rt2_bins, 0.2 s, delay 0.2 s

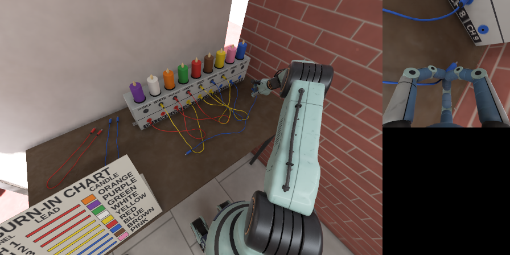R 527 -537 52, 60 -10 -80, 26 -91 31, 0, tips 0 -9 133, 4 3 130, -8 6 133. Base. Head -28 54. Camera 38 176 710, 52 -28 -81, -47 -88 0

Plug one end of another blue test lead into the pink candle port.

0 128 128 130 128 128 128 255 128 128 128 128 128 128 128 128 128 128 128 128 128 128
